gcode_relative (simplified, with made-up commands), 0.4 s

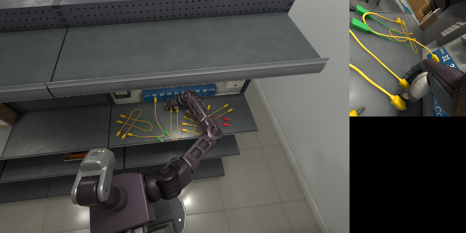R 535 -297 1064, 18 1 -98, 29 95 7, 25, tips 13 21 104, 18 58 106, 3 58 105, -10 59 102, -23 60 92. Base. Camera -45 -162 2001, 48 -13 -87, -27 -96 -1

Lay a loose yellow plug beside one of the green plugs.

G91 G1 X-0.7 Y0.2 Z-0.6 A0.0 B0.0 C0.0 S12.0
M100 (thumb) -0.1 6.6 0.6
M100 (index) 0.0 -9.5 0.1
M100 (middle) 0.3 -6.9 0.4
M100 (ring) 0.0 -8.6 0.1
M100 (little) -0.2 -7.3 0.0
